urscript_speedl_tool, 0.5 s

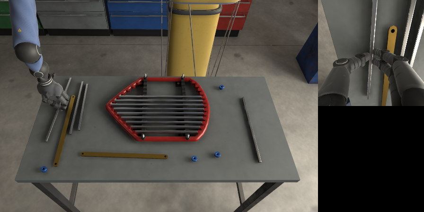R -496 1009 731, -1 100 0, 100 1 -8, 4, tips 0 -13 176, 15 13 177, -15 13 177. Base. Camera 1881, 1 81 59, 100 -1 0

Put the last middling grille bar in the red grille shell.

speedl(in_tool([0.003, 0.007, -0.100, 0.00, 0.00, -0.02]), a=5)
rq_move(255)
set_thumb([0.000, -0.002, 0.001])
set_index([0.000, 0.000, 0.000])
set_middle([0.000, 0.000, 0.000])
set_base([0.000, 0.000, 0.000])
